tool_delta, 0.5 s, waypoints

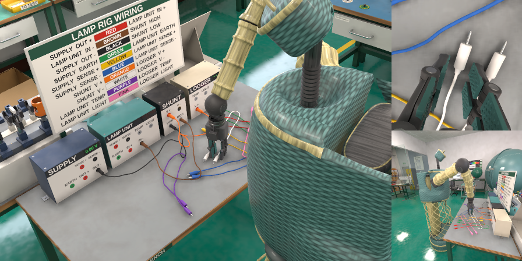R -10 1263 1446, -2 100 -4, -92 0 38, 30. Base. Camera 2064, -5 62 78, 100 8 0

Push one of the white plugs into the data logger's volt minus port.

R500500500500500500471 B500500500
